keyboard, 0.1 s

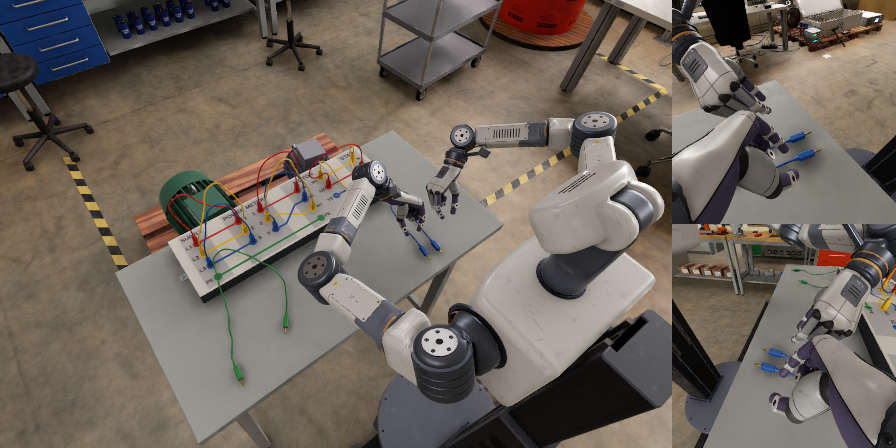R 354 965 749, 25 82 -51, -89 -1 -46, 13, tips 15 27 124, 15 66 125, 6 44 74, -10 40 66, -21 39 59. L 246 971 690, 20 86 -48, -91 -2 -42, 13, tips 15 -27 124, 15 -67 125, 6 -44 74, -10 -40 66, -21 -39 59. Base. Camera 1043, 2 81 59, 100 -2 0

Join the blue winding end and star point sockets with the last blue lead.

R> d2 f3 s2 k1 l1 L> d4 f4 s2 k2 l1
